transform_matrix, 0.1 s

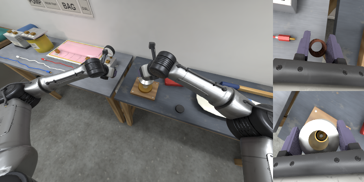R 583 102 162, 47 42 -78, 66 -75 0, 69. L 573 326 81, 63 0 -78, 0 -100 0, 33. Base. Head 21 57. Camera 225 25 534, 50 19 -84, 36 -93 0
right matrix: 0.580 0.664 0.471 0.583 0.516 -0.748 0.418 0.102 0.630 0.001 -0.777 0.162; gripper: 0.069
left matrix: 0.776 -0.004 0.631 0.573 -0.003 -1.000 -0.003 0.326 0.631 0.001 -0.776 0.081; gripper: 0.033
base: 0.000 0.000 0.000
head: 0.363 1.002

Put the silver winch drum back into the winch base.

right matrix: 0.580 0.664 0.471 0.583 0.516 -0.748 0.418 0.102 0.630 0.001 -0.776 0.161; gripper: 0.059
left gripper: 0.000
head: 0.362 1.000
